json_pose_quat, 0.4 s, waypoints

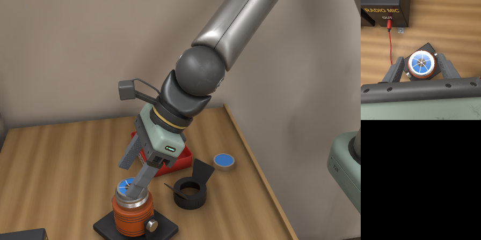R 613 76 145, 56 8 -82, 13 -99 0, 66. Camera 600 577 591, -13 -82 -56, -99 16 -1
{"arm": {"position": [0.613, 0.076, 0.145], "rotation": [0.020, -0.952, -0.062, -0.297], "gripper": 0.066}}

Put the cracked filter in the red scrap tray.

{"arm": {"position": [0.613, 0.076, 0.129], "rotation": [0.020, -0.953, -0.063, -0.297]}}
